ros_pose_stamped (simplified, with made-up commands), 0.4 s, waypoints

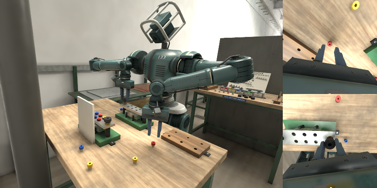R 269 -96 127, 0 0 -100, 26 -97 0, 32. L 379 259 70, 0 0 -100, 50 -87 0, 31. Base. Camera 854 651 402, -68 -69 -25, -72 69 5
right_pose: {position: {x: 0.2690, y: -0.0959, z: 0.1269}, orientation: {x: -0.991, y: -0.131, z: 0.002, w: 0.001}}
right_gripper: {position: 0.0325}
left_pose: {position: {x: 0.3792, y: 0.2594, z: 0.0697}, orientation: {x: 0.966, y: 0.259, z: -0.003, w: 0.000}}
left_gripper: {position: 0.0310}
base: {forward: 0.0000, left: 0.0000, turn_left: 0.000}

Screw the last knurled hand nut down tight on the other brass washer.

right_pose: {position: {x: 0.2688, y: -0.0958, z: 0.1164}, orientation: {x: -0.991, y: -0.130, z: 0.001, w: -0.001}}
right_gripper: {position: 0.0002}
left_pose: {position: {x: 0.3789, y: 0.2592, z: 0.0700}, orientation: {x: 0.966, y: 0.259, z: -0.003, w: 0.000}}
base: {forward: -0.0002, left: -0.0001, turn_left: 0.000}
